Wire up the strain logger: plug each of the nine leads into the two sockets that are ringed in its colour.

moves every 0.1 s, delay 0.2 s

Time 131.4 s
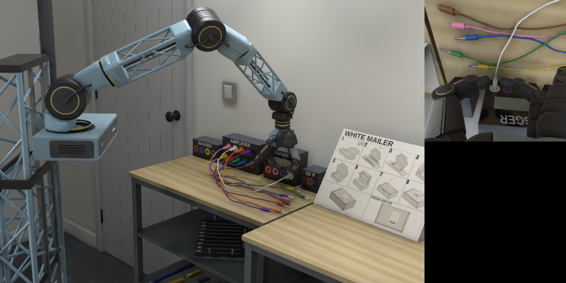C515 R570664768505600501431503572015t500480658i530624658m500518660r470625657e492523712

R480498450502529503500m500500501r500501499
R480498450502529503500
R480498450502529502500i500503497
R479500451502529502500
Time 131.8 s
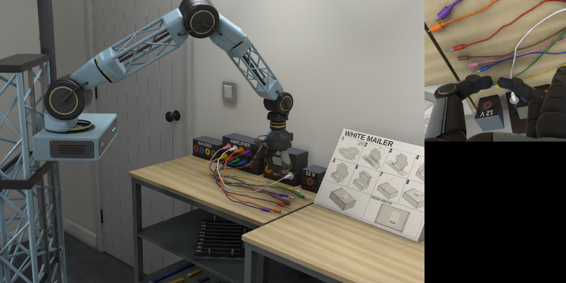C515 R561663748502600502465498594010t500482658i530622659m500516660r470624657e487513703

R479501451502528502500
R481503453502526502500
R483503457502523502500
R487503469502516501500
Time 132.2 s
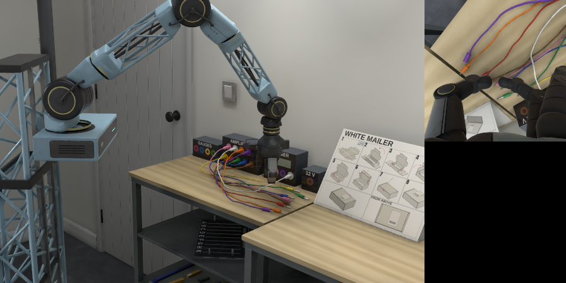C515 R552663727502600505507495600011t500482658i530622659m500516660r470625657e481505694

R491502478501508500500
R495501488500503500500
hold
R500500500
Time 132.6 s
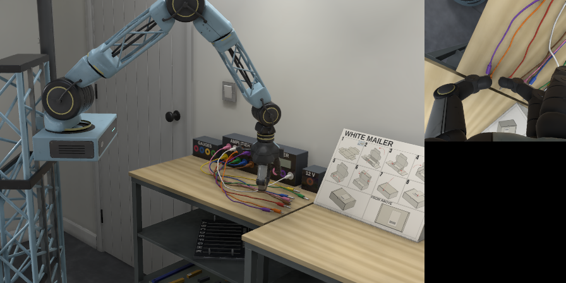C515 R547664715502600507527492596011t500482658i530622659m500516660r470625657e479503688

R500500500
hold
hold
hold
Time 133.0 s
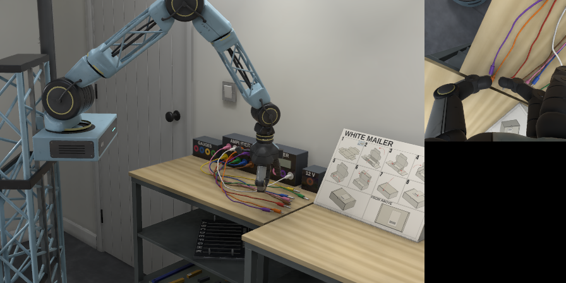C515 R547664714502600507528493596011t500482658i530622659m500516660r470625657e479503688

R499507501500505500500
R497516501501509500500
R495526502502513499500
R495531501502516499500
R496532501501512499500
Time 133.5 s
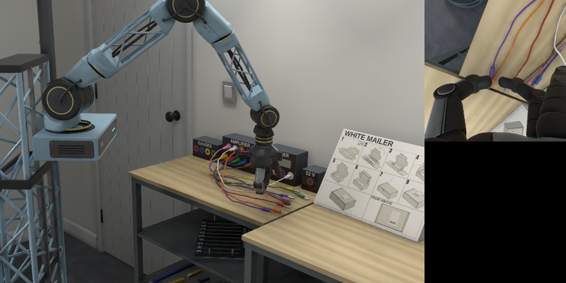C515 R546669715503600508536492593011t500482658i530622659m500516660r470625657e481506690

R498529500
R499522500500501500500
R500514499t500502500i500502498m500498500
R500507500501500500500t500505500m500495500
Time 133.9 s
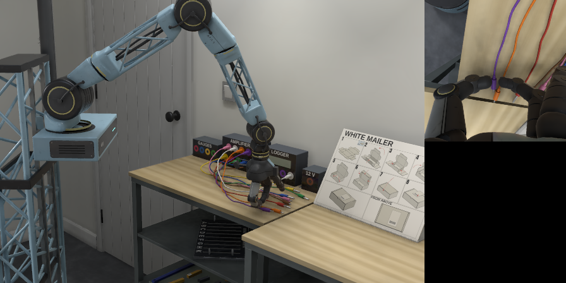C515 R545682715505600509548490587011t500482658i530622659m500516660r470625657e487513692

R500502500502500501500m500495500
Rt500504501i500503497m500495500
R500500500502500502500t500504500m500495500
R500500501502500502500m500499500
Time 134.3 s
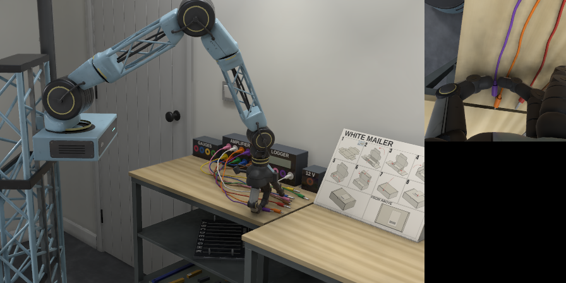C515 R545684715504599510549489587003t500486658i530621660m500512660r470625657e488515690

R500500500502500502500t500501498i500503498m500495497r500498502
Rt500502498i500501499m500493496r500495504
hold
Ri500498502m500494497
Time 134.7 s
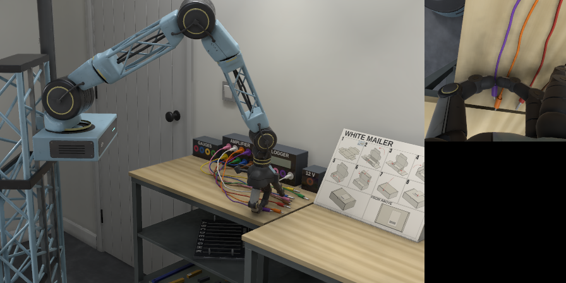C515 R545684715501599513549489586000t500487658i530622660m500510661r470624657e488516686

Ri500496503r500497503
R500500499501500501500i500497502
R500501499506501506500i500499501r500497502e504511480
R501499499511501511500i500498501r500501499e505519466
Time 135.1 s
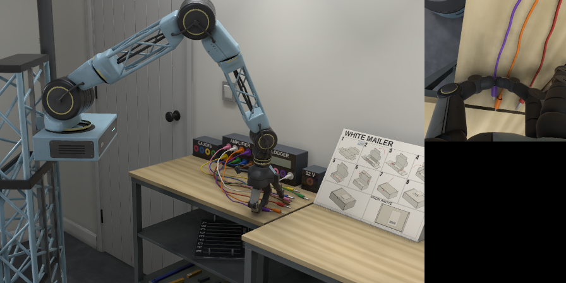C515 R545684715501599513549488586000t500487657i530619662m500509660r470620661e488517686

R502490498509500509500r500502498
R500480500t500503499i500499501r500499501
R497471505500496501500i500499501m500495497r500496503
R496469509498490500500t500504498i500497502m500494497
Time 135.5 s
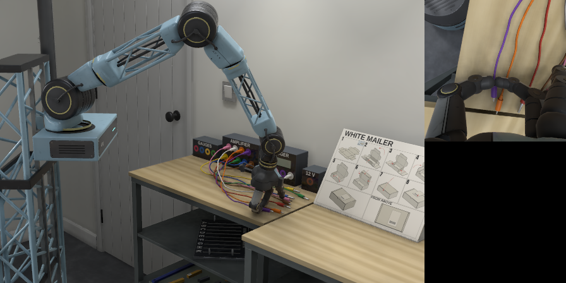C515 R545681715490597523551485585000t500487657i530616664m500508659r470619662e488519677

R497474518496480499500i500498501m500493496r500497502
R496481528494471498500t500505498i500497502m500492496r500497502
R498485538492467497500t500505497i500497502m500491495r500497502
R501487543492466496500t500506497r500497502
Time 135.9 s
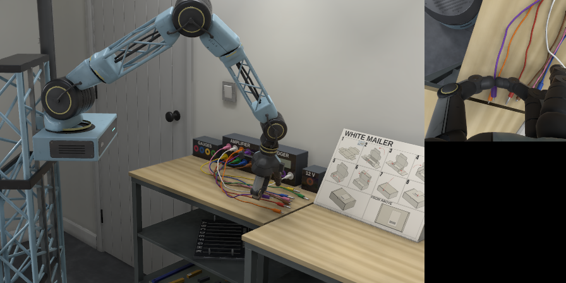C515 R543670720487598517532488594000t500487657i530615665m500508660r470615665e485512684

R504487546493467496500i500497502m500490494r500497502
R507488548493468495500
R510488548494469494500t500507496i500497502m500488493r500497502
R511489548495468493500
